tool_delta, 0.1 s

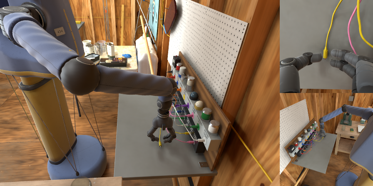R 132 802 733, 0 100 -4, 100 0 3, 21, tips 0 -23 159, 15 21 160, -15 21 160. Base. Camera 837, 1 54 84, 100 -1 0

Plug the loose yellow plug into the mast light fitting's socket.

R506499516499500500501t500500500i500500500m500500500 B500500500
